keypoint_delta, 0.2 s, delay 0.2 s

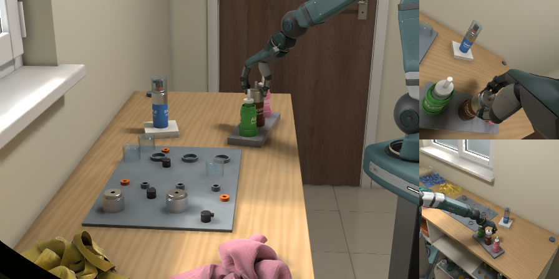R 136 482 1677, 0 100 0, -76 0 65, 39, tips 15 20 124, 25 74 125, 6 74 125. Base. Camera 1411, 0 35 94, 100 1 0

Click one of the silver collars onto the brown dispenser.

R500512500489499510511499490t504536488i497481495m500481494 B500500500
